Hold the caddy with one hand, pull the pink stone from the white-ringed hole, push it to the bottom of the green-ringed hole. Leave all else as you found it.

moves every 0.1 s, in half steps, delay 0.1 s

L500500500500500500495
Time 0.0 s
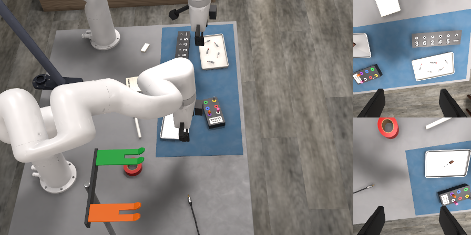C554 R482807458500600500516500599089e391717410 L497801553500600500516500599089e416710615

R503504503503504503500 L502502493500504500500
R508508506510512509497 L504506482500510500484
R518514511517522518500 L507512466500516500500
R529518517523532524494 L511518452499524498478
R536526526529536528500 L512524437499528498500
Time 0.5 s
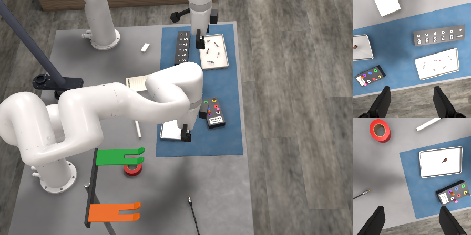C554 R486810460490599511530492595085e399722408 L499803546500600500527500596069e420711613

R541534528529538530495 L516528423499530498473
R545540531530538532500 L515534414499530498500
R545540533529538530497 L517538414499530498474
R546540531529540530500 L516540416499528498500e571544465
R545540531529540530500 L516540416499528498485e565548461
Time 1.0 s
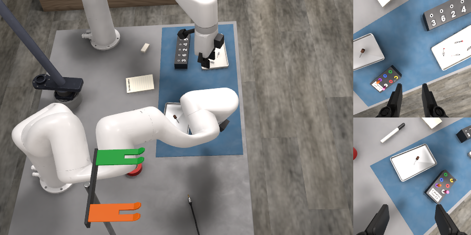C554 R496818467475589539561483578078e414735404 L502811528500600499549500587031e437719611

R541542534529538528500 L516540416499530496500e572562469
R540544535529538528500 L516544418499530496500e572572471
R533544535529538528500 L516546423497530499500e566576469
R529544535531540529500 L513546428497530499500e553572463
R521538531531540529500 L512544443499530498500e542566469
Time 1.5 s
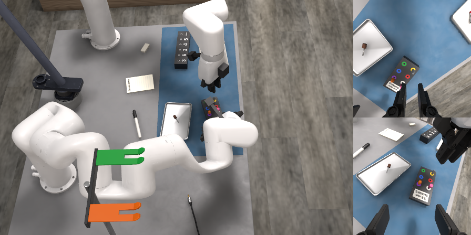C554 R506830477473565571588488545078e426757401 L507823506501600498571501570021e457739600

R513532525529540528500 L510538454499530496500e534560476
R508524516525534523500 L508530468499524496500e525548487
R502516512518524517500 L506522481499516498500e516534492
R500508506511514509500 L502512489497510499500e509518497
Le504508501
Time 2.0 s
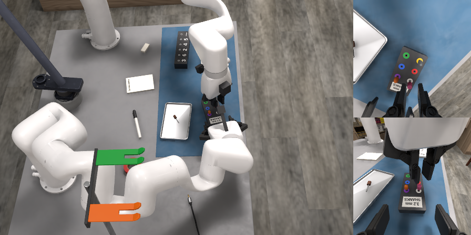C554 R508836481481547586598500522078e426766396 L508830499502600498583500556021e463750596

hold
R498498501500500500500
R500500500 L500498500500500500500
R501502502500500500493
R498510507 L500500500
R496518514500500500489
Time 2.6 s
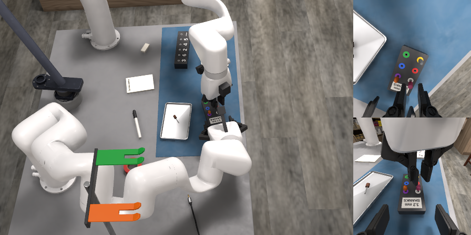C554 R508836481482545587598500520078e426767395 L508830499502600497583500555021e463750596

R494526521
R494526521
R495522516
R499514509
R500506506
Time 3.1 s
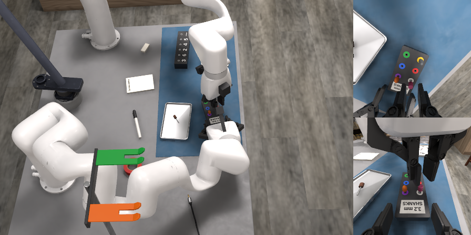C554 R507842486482545587598500520067e427770397 L508830499502600497583500555021e463750596

hold
hold
R498498501500500500478
hold
hold
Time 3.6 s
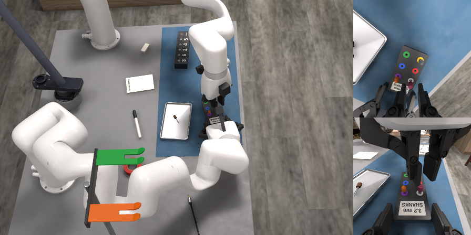C554 R506842486482545587598500520067e427770397 L508830499502600497583500555021e463750596

hold
hold
hold
hold
hold
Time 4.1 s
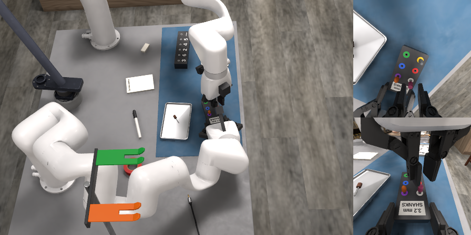C554 R506842486482545587598500520059e427770397 L508830499502600497583500555021e463750596

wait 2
R499506498 L501510496
R497510499 L499520492
L499532492
L502532495500500500496
L500530500
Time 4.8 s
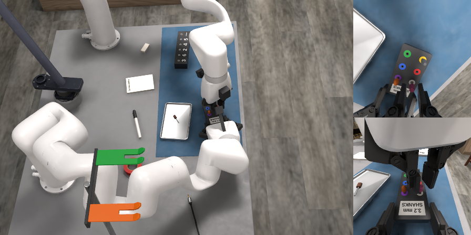C554 R506842486482545587598500520059e427770397 L508835497502600497583500555021e464752595

L497520499
hold
L500504500
hold
L500500500500500500483
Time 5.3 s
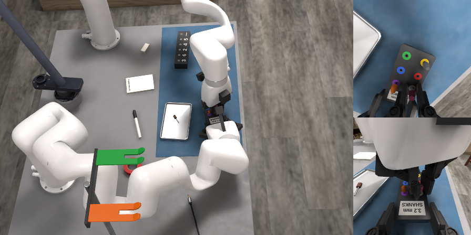C554 R506842486482545587598500520059e427770397 L508838497502600497584500555017e465754594

L500500500
hold
hold
hold
hold
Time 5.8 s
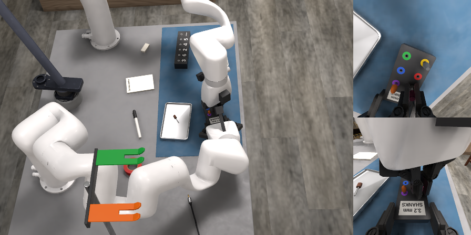C554 R506842486482545587598500520059e427770397 L508838497502600497584500555008e465754594

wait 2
L500498500
L502494499
L502492499
L502488499
L500484500
L500480500
L500476500
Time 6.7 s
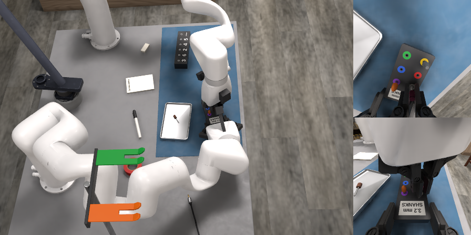C554 R506842486482545588598500520059e427770396 L508836497502600497583500555008e464753594

L500478500
L500482500
L501486502
hold
L499496498
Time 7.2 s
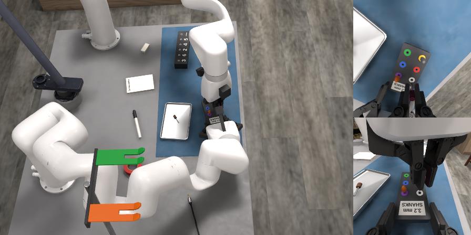C554 R506842486482545587598500520059e427770397 L508831497502600497584500555008e464752595

hold
hold
hold
L491498510
L482496521
R497508499 L473494532
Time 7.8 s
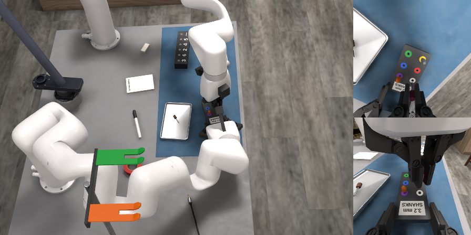C554 R506842486482545587598500520059e427770397 L507831498502600497584500555008e463751595

L466496541
L462502543
R499506498 L465504540
L474510528e489484525
L487510517
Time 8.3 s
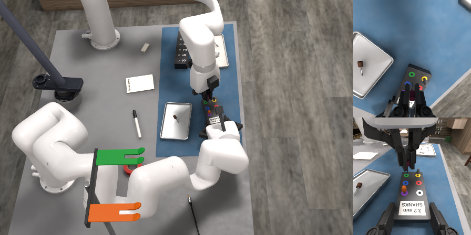C554 R506842486482545587598500520059e427770397 L498831508502600497583500555008e461745607

L494512508
R499504498 L499512504
hold
hold
hold
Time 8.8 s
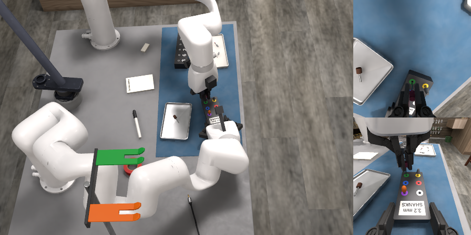C554 R506842486482545587598500520059e427770397 L497833509502600497584500555008e461745608

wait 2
L501502502
L501506502
L501508502
L500508500
L499506498
L500506500
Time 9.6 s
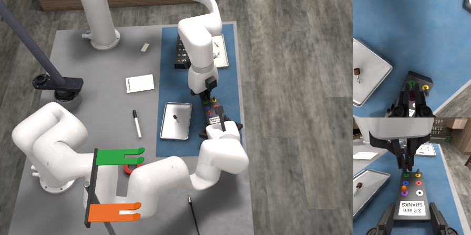C554 R506842486482545587598500520059e427770397 L498834509502600497584500555008e461745608

hold
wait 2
L500502500
L500504500
L500506500
L500510500
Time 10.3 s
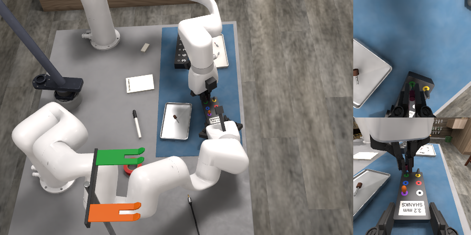C554 R506842486482545587598500520059e427770397 L498835509502600497584500555008e461746608

L499512503
L499514503
L499518503
L499516503
L497516503
